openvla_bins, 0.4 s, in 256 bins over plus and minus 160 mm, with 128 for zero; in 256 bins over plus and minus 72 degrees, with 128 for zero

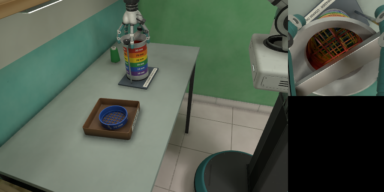R -54 -306 1100, 3 78 62, -94 -20 29, 144, tips 0 -80 148, 89 -29 145, 47 64 147, -47 65 147, -89 -29 145. Camera 671, -6 -79 -61

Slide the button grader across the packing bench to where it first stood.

128 128 128 128 128 128 255 128 119 127 142 123 120 134 137 127 122 137 127 115 124 120
